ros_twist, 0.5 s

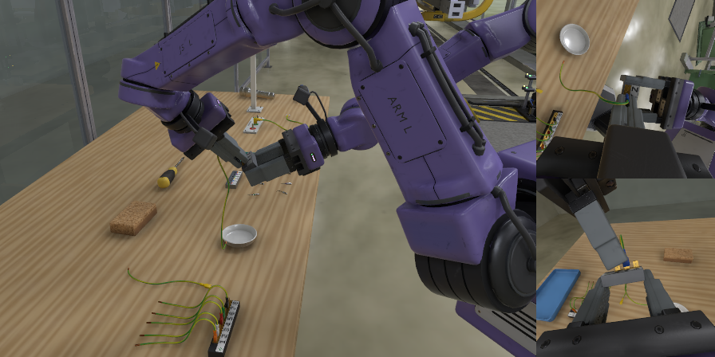R 495 273 227, 39 83 -39, 91 -42 2, 49. L 498 301 256, 4 -69 -72, -33 -69 64, 4. Camera -135 623 563, 77 -47 -44, -52 -86 0

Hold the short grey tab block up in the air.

right_twist: {linear: {x: 0.000, y: 0.000, z: 0.000}, angular: {x: 0.00, y: 0.00, z: 0.00}}
right_gripper: {position: 0.039}
left_twist: {linear: {x: -0.002, y: 0.001, z: 0.001}, angular: {x: -0.02, y: -0.07, z: 0.04}}
left_gripper: {position: 0.000}
